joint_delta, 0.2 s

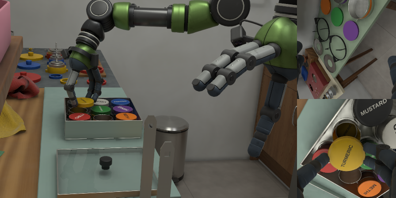R joints 18 3 84 36 -71 110, 508 -299 99, -1 -1 -100, -71 -70 1, 50, tips 0 -34 145, 12 33 146, -12 33 146. L joints 26 -23 138 0 -111 0, 369 360 286, 62 31 -72, -65 -31 -69, 126, tips 0 75 145, 12 -74 147, -12 -74 147. Torso joints 826. Base. Camera 593 815 457, -22 -93 -30, -97 21 7

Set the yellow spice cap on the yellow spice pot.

R516533460509485468485t500514497i500489498m500490498 L501499501500501499500 B500500500
